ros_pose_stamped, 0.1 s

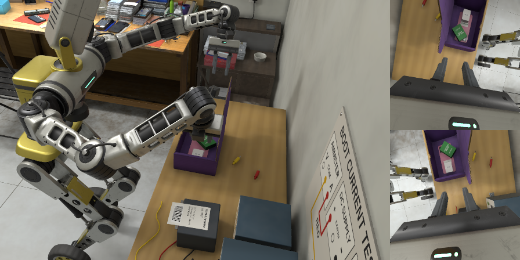R 536 -179 238, 0 44 -90, 100 -1 0, 36. L 540 207 239, 0 -44 -90, -100 1 0, 36. Base. Camera 620 -899 878, -11 76 -65, 98 19 5
right_pose: {position: {x: 0.5356, y: -0.1792, z: 0.2384}, orientation: {x: -0.693, y: -0.686, z: -0.158, w: 0.160}}
right_gripper: {position: 0.0360}
left_pose: {position: {x: 0.5396, y: 0.2074, z: 0.2388}, orientation: {x: 0.686, y: -0.692, z: 0.158, w: 0.159}}
left_gripper: {position: 0.0358}
base: {forward: 0.0000, left: 0.0000, turn_left: 0.000}

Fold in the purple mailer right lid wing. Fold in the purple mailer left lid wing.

right_pose: {position: {x: 0.5495, y: -0.1766, z: 0.2334}, orientation: {x: -0.692, y: -0.686, z: -0.158, w: 0.159}}
left_pose: {position: {x: 0.5535, y: 0.2046, z: 0.2339}, orientation: {x: 0.686, y: -0.692, z: 0.158, w: 0.159}}
base: {forward: -0.0003, left: 0.0000, turn_left: 0.000}
